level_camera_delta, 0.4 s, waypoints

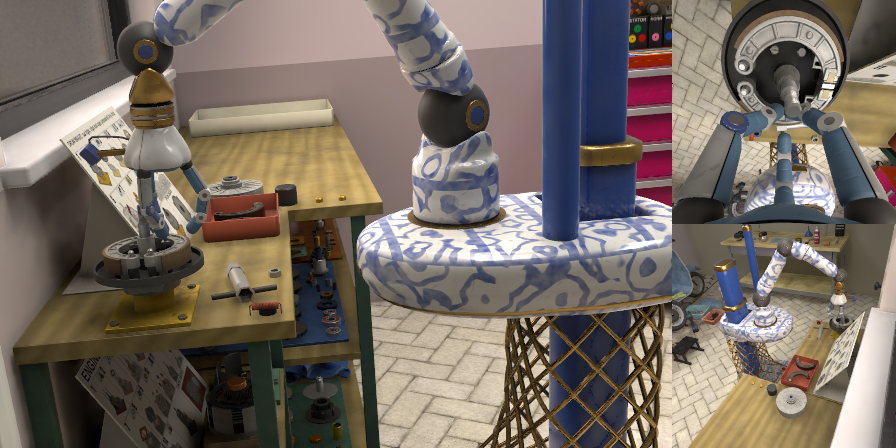R -268 298 1073, -3 100 3, 33 -2 94, 20, tips 0 -9 147, 7 5 147, -31 19 146. Camera 1225, -2 28 96, 100 7 0

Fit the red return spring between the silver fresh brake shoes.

R520466492506460497509t500486500i512507500m512493501
